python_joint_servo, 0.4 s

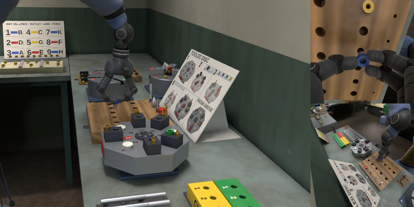R joints -10 129 3 126 -62 31 -26, 508 -514 911, -10 4 -99, -94 31 11, 12, tips 0 -19 158, 15 16 160, -15 16 160. Torso joints 497. Camera -166 -1609 1356, 59 74 -33, 79 -61 3
arm.servo_j([-0.167, 2.246, 0.051, 2.197, -1.080, 0.539, -0.450])
arm.gripper.move(0.012)
arm.move_thumb(0.000, -0.019, 0.158)
arm.move_index(0.015, 0.016, 0.160)
arm.move_middle(-0.015, 0.016, 0.160)
torso.move(0.497)

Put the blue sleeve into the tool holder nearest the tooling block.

arm.servo_j([-0.029, 2.296, -0.053, 2.107, -1.156, 0.658, -0.624])
arm.gripper.move(0.000)
arm.move_thumb(0.000, -0.009, 0.154)
arm.move_index(0.015, 0.007, 0.156)
arm.move_middle(-0.015, 0.006, 0.155)
